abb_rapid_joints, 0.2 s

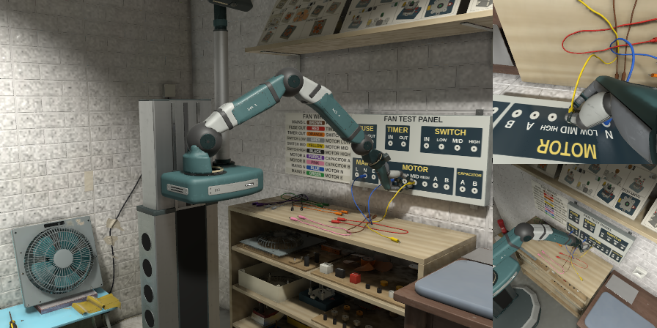R joints -64 51 83 1 -162, 415 665 162, 59 79 -16, -27 1 -96, 0, tips 15 37 124, 16 57 125, 7 44 69. Torso joints 660. Base. Camera 1189 -856 457, -73 67 -14, 68 74 -1
MoveAbsJ [-63.8,51.1,82.9,0.8,-162.3], vmax, fine, tool0;
g_MoveTo 0.0;
Set_thumb [14.9,36.8,123.8];
Set_index [15.8,57.4,125.3];
Set_middle [6.7,43.8,68.9];
Set_torso [660.2];
Set_base [0.0,0.0,0.0];

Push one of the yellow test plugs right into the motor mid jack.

MoveAbsJ [-64.1,51.9,81.1,1.7,-162.2], vmax, fine, tool0;
g_MoveTo 0.3;
Set_thumb [16.8,50.5,119.7];
Set_index [18.3,42.4,119.3];
Set_middle [6.7,43.8,65.9];
Set_base [-0.1,0.0,0.0];
